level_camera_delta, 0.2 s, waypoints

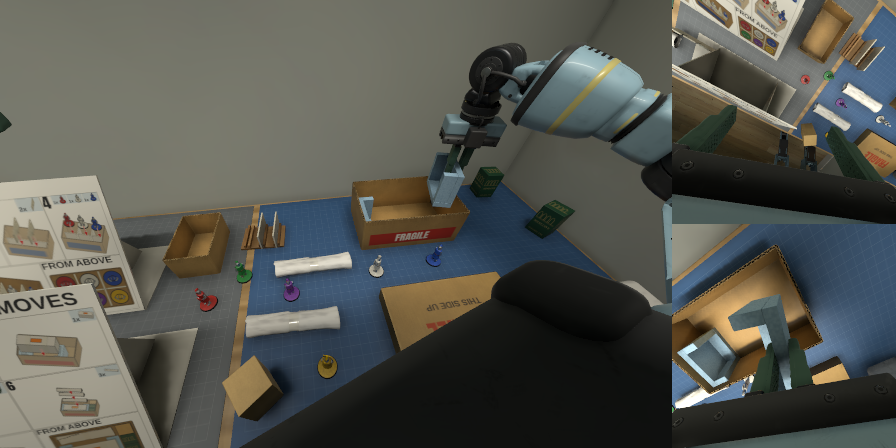R 291 303 482, 0 100 0, 99 0 -15, 13. L -380 81 192, 0 100 0, 90 0 44, 110. Base. Head -26 46. Camera 507, 0 72 70, 100 0 0

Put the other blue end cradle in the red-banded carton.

R484499497500474500495 L500499500 B500500500
